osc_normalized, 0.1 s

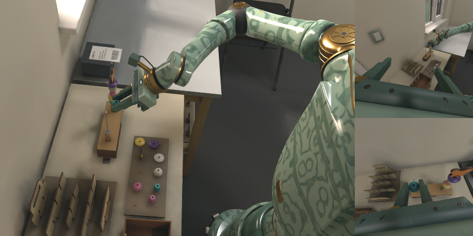R 602 -207 234, 74 9 -66, 12 -99 1, 25. L 375 286 487, 63 -70 -34, -78 -53 -34, 110. Camera 497 376 953, -7 -61 -79, -99 -4 12

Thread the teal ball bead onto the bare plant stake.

[0.058, 0.016, -0.011, 0.000, 0.000, 0.000, 0.64, 0.000, 0.000, 0.000, 0.000, 0.000, 0.000, -1.00]
